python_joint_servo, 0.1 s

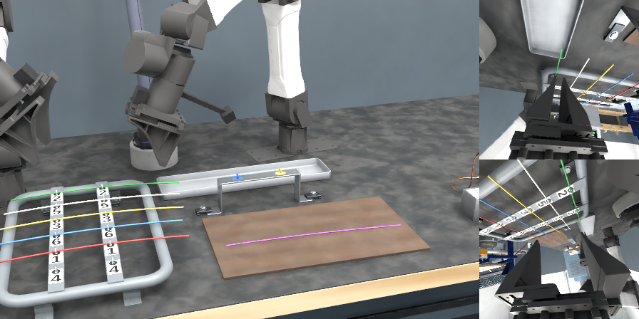R joints -6 -35 126 82 51 -73, 198 -241 993, 16 61 -77, -94 34 7, 75. L joints 66 6 107 45 77 -29, 187 -26 933, -6 -42 -91, 99 -13 -1, 13. Camera 1214 -282 1377, -86 34 -39, 37 93 -2
right.servo_j([-0.110, -0.605, 2.199, 1.429, 0.895, -1.272])
right.gripper.move(0.075)
left.servo_j([1.149, 0.105, 1.875, 0.789, 1.341, -0.512])
left.gripper.move(0.013)

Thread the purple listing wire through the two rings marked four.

left.servo_j([1.092, 0.144, 1.772, 0.956, 1.374, -0.595])
